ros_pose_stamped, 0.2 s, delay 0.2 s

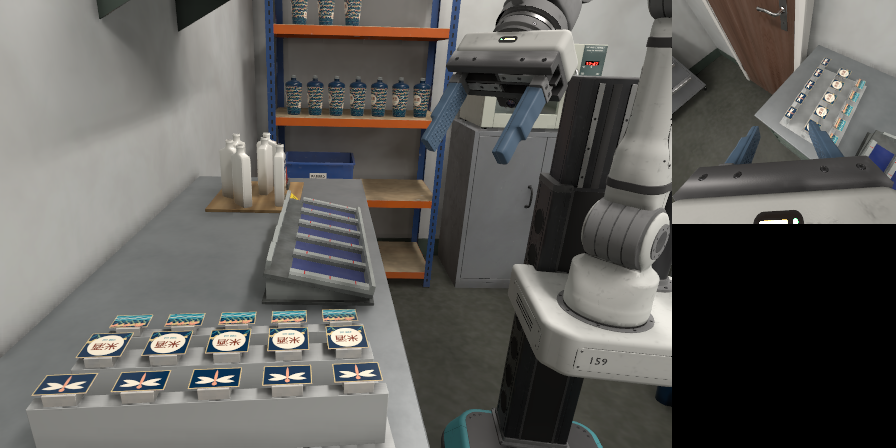R 428 -352 308, 52 -42 -74, -63 -77 -1, 69. Base. Camera 880 -419 383, -93 -12 -35, -14 99 2
pose: {position: {x: 0.4280, y: -0.3518, z: 0.3081}, orientation: {x: 0.879, y: -0.316, z: 0.338, w: 0.117}}
gripper: {position: 0.0693}
base: {forward: 0.0000, left: 0.0000, turn_left: 0.000}

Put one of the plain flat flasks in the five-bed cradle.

pose: {position: {x: 0.4284, y: -0.3531, z: 0.3070}, orientation: {x: 0.877, y: -0.320, z: 0.338, w: 0.118}}
base: {forward: 0.0071, left: -0.0004, turn_left: -0.065}
